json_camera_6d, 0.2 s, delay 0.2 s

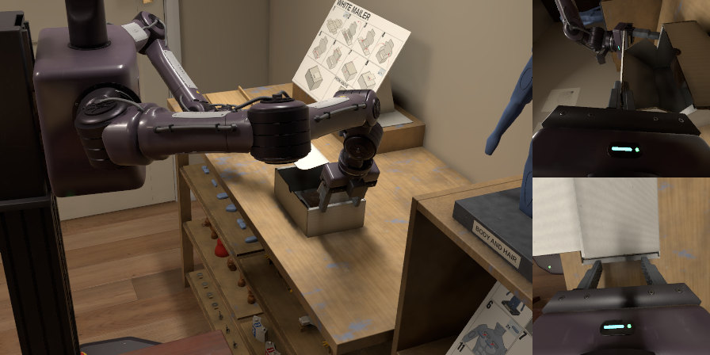R 162 57 1465, -14 64 76, 94 -15 29, 69. L 52 -89 1555, 74 24 -62, 17 83 53, 2. Base. Camera 829, 1 -88 -48
{"right": {"position": [0.162, 0.057, 1.465], "rotation": [-0.297, -0.757, 0.581, 0.945, -0.145, 0.294], "gripper": 0.069}, "left": {"position": [0.052, -0.089, 1.555], "rotation": [-0.645, 0.499, -0.579, 0.172, 0.833, 0.526], "gripper": 0.002}, "base": [0.000, 0.000, 0.000]}

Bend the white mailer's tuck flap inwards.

{"right": {"position": [0.161, 0.063, 1.468], "rotation": [-0.300, -0.751, 0.588, 0.944, -0.147, 0.294], "gripper": 0.069}, "left": {"position": [0.051, -0.099, 1.549], "rotation": [-0.654, 0.285, -0.701, -0.092, 0.889, 0.448], "gripper": 0.030}, "base": [0.000, 0.000, 0.000]}
